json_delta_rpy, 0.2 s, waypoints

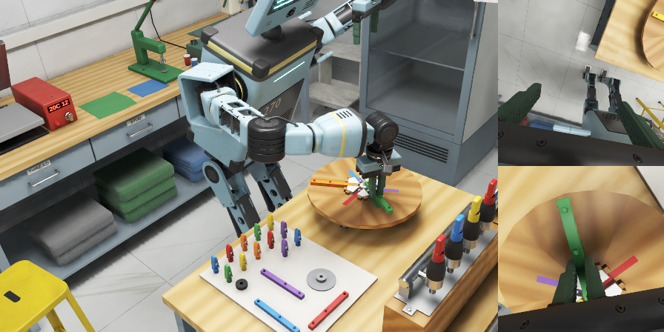R 535 -151 117, 0 0 -100, -60 -80 0, 13. L 276 257 400, 0 0 -100, 0 -100 0, 110. Base. Camera 1028 -1241 1023, -55 62 -56, 78 61 -8

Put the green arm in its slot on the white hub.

{"right": {"position": {"x": 0.8, "y": -1.2, "z": -11.4}, "rotation": {"roll": 0.0, "pitch": 0.0, "yaw": -0.1}, "grip": 0.00}, "left": {"position": {"x": 0.3, "y": -0.1, "z": 0.0}}}
